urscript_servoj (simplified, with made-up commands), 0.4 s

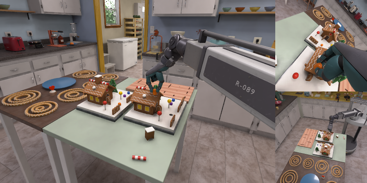R joints 27 96 79 22 -75 -49, 623 -211 157, -10 -5 -99, 94 34 -11, 11, tips 15 34 122, 23 61 122, 6 60 123, -8 29 65, -17 30 57. Torso joints 687. Base. Camera 186 314 452, 66 -63 -41, -68 -73 1
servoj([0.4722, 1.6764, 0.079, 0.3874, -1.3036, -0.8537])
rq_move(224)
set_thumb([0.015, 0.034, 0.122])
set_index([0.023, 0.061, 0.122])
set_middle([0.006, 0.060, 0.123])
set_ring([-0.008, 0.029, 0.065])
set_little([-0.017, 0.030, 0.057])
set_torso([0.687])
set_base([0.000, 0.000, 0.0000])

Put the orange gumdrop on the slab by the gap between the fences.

servoj([0.6161, 1.6049, 0.078, 0.4251, -1.3129, -1.0229])
rq_move(255)
set_thumb([0.015, 0.042, 0.119])
set_index([0.023, 0.058, 0.121])
set_middle([0.006, 0.053, 0.121])
set_ring([-0.008, 0.030, 0.063])
set_little([-0.016, 0.031, 0.058])
set_base([0.000, 0.000, -0.0001])
